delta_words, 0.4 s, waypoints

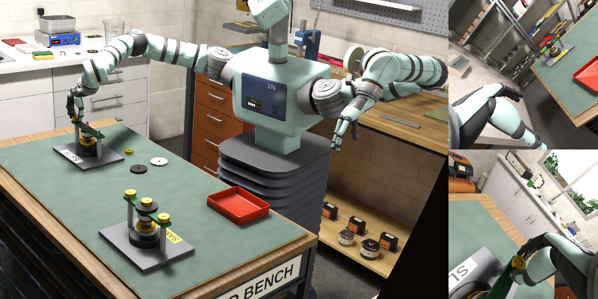R -436 639 1667, 0 100 0, -70 0 71, 26, tips 13 21 104, 20 59 105, 5 60 105. L 333 486 1224, 0 100 0, 65 0 76, 81, tips 13 10 103, 18 -89 104, 3 -90 105. Camera 767, 3 40 92, 100 -7 0

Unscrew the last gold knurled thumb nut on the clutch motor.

R away 2 ccw 31 close 18t500508498i499495499m500496499 L away 1 tipaway 0
